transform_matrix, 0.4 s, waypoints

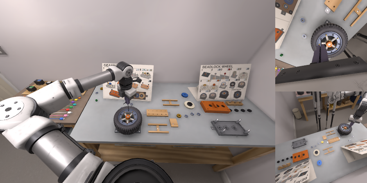R 665 63 172, -1 0 -100, -69 -72 0, 2. Base. Head 0 42. Camera 254 0 628, 74 0 -67, 0 -100 0
matrix: 0.723 -0.691 -0.006 0.665 -0.691 -0.723 0.001 0.063 -0.005 0.003 -1.000 0.172; gripper: 0.002
base: 0.000 0.000 0.000
head: 0.001 0.731

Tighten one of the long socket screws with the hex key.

matrix: 0.982 0.189 -0.005 0.665 0.189 -0.982 -0.004 0.063 -0.006 0.003 -1.000 0.171; gripper: 0.000
